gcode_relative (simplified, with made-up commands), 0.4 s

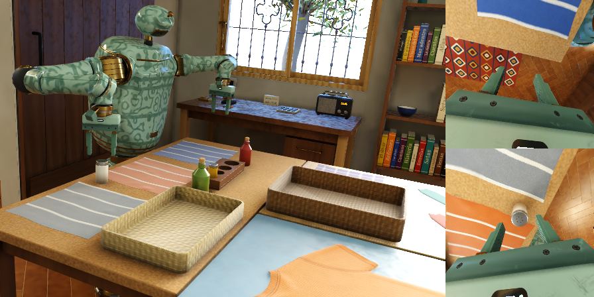R 286 -518 108, 1 0 -100, -86 -50 -1, 63. L 372 228 155, -1 0 -100, -100 1 1, 60. Base. Camera 1133 -1570 505, -36 89 -26, 91 40 8

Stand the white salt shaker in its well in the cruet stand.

T1 G91 G1 X0.4 Y1.2 Z-36.1
